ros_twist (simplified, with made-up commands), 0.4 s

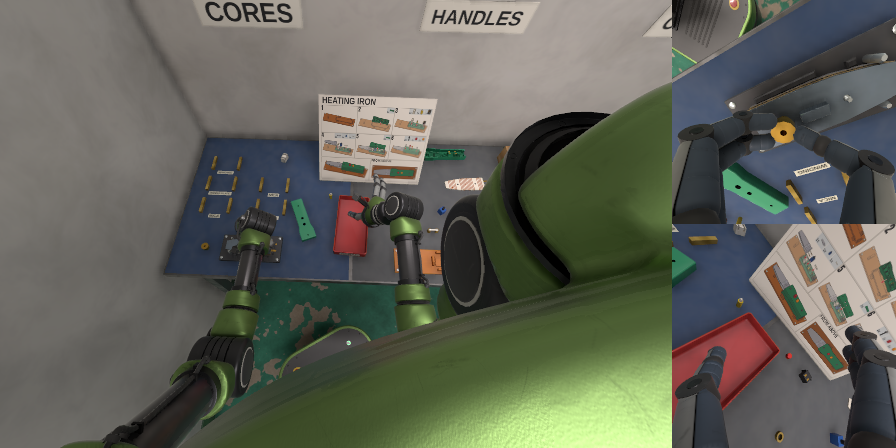R 481 -350 151, 78 -25 -58, 20 -77 60, 126, tips 0 -75 146, 12 74 147, -12 74 147. L 539 18 47, -3 -2 -100, 87 49 -3, 16, tips 0 18 129, 12 -15 130, -12 -15 130. Base. Head -28 63. Camera 89 -31 945, 39 -21 -89, -48 -88 0

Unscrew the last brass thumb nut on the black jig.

right_twist: {linear: {x: 0.000, y: 0.000, z: 0.000}, angular: {x: 0.00, y: 0.00, z: 0.00}}
right_gripper: {position: 0.126}
right_thumb: {thumb_x: 0.000, thumb_y: 0.000, thumb_z: 0.000}
right_index: {index_x: 0.000, index_y: 0.000, index_z: 0.000}
right_middle: {middle_x: 0.000, middle_y: 0.000, middle_z: 0.000}
left_twist: {linear: {x: 0.001, y: 0.001, z: 0.001}, angular: {x: 0.00, y: 0.00, z: 2.08}}
left_gripper: {position: 0.002}
left_thumb: {thumb_x: 0.000, thumb_y: 0.000, thumb_z: 0.000}
left_index: {index_x: 0.000, index_y: 0.002, index_z: -0.001}
left_middle: {middle_x: 0.000, middle_y: 0.000, middle_z: 0.000}
cmd_vel: {linear: {x: 0.000, y: 0.000}, angular: {z: 0.000}}
head: {pan: 0.00, tilt: 0.00}
